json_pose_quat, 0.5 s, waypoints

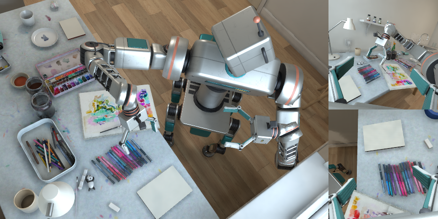R 572 -326 176, 24 34 -91, 81 -58 0, 144. L 487 -19 320, 12 -99 -7, -99 -12 -1, 144. Camera 1059 -285 1318, -50 2 -86, -19 97 13
{"right": {"position": [0.572, -0.326, 0.176], "rotation": [0.097, -0.869, -0.447, -0.189], "gripper": 0.144}, "left": {"position": [0.487, -0.019, 0.320], "rotation": [0.449, 0.544, -0.488, 0.513], "gripper": 0.144}}

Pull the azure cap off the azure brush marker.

{"right": {"position": [0.579, -0.318, 0.137], "rotation": [0.098, -0.869, -0.448, -0.188], "gripper": 0.104}}
